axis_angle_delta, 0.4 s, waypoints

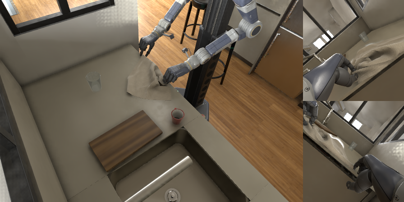R 350 -133 950, 56 13 -82, 80 18 57, 27, tips 15 17 124, 15 76 125, 6 43 74, -10 40 66, -22 39 60. L 395 159 977, 49 -7 -87, -86 12 -50, 0, tips 16 -39 123, 17 -54 123, 6 -45 64, -10 -42 57, -22 -41 51. Camera 911 728 1795, -36 -49 -79, -82 57 2

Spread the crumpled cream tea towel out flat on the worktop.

right position: 0.0 0.0 -0.1; rotation: -0.17 0.98 0.08 0.2; gripper: 2.6; thumb: 0.0 0.0 0.0; index: 0.0 -0.3 0.0; middle: 0.0 0.0 0.1; ring: 0.0 0.0 0.0; little: 0.0 0.0 0.0
left position: -0.3 -0.2 0.4; rotation: 0.50 -0.86 0.01 0.1; gripper: 0.8; thumb: -0.1 0.9 0.2; index: -0.2 -0.9 0.2; middle: 0.0 0.1 0.9; ring: 0.0 0.1 0.7; little: 0.1 0.2 0.8
